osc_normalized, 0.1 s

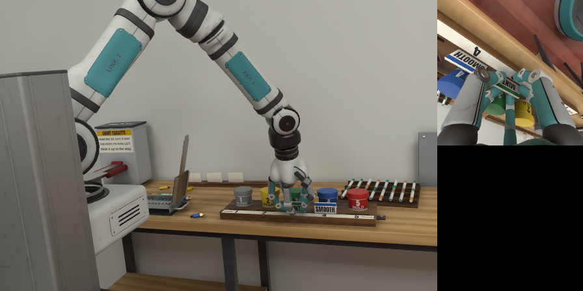R 502 -338 42, 26 0 -97, 28 96 8, 33, tips 0 -25 147, 22 -7 147, 14 20 147, -14 20 147, -23 -8 147. Base. Camera -590 -599 427, 91 38 -18, 37 -92 -9

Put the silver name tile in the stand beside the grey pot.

[0.000, -0.001, 0.009, 0.000, 0.000, 0.000, 0.55, 0.000, -0.011, 0.002, 0.008, -0.003, -0.001, 0.009, 0.008, -0.001, 0.000, 0.000, 0.000, -0.010, 0.001, 0.002, 0.000, 0.000, 0.000]
